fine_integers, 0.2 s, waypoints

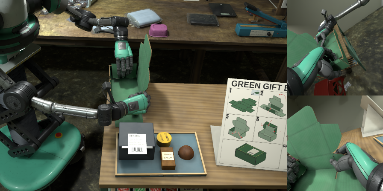R 642 56 858, -15 90 -41, 91 29 29, 0, tips 23 40 121, 23 52 126, 7 48 125, -12 45 120, -26 48 109. L 481 165 856, 6 -9 -99, -55 83 -11, 44, tips 15 -18 125, 21 -76 125, 4 -77 126, -13 -76 121, -28 -77 110. Base. Camera 976 -828 1639, -27 72 -64, 92 39 6
64165,5640,85762,-11207,-18661,-10646,0,2344,4040,12146,2258,5235,12591,692,4777,12523,-1181,4534,11954,-2563,4752,10902,48077,16527,85621,-8997,29700,-1663,4351,1478,-1784,12486,2099,-7577,12521,416,-7692,12564,-1281,-7573,12141,-2760,-7731,10960,0,0,0

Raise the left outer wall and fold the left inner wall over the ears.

63693,5539,84712,-11322,-18654,-10536,0,1931,6539,10857,1861,3153,11604,517,3789,11978,-1200,4546,11983,-2734,4743,10910,48192,16561,85494,-9008,29722,-1649,4320,1464,-1798,12486,2101,-7519,12520,416,-7692,12464,-1274,-7519,12136,-2752,-7751,10958,-1,-3,-3
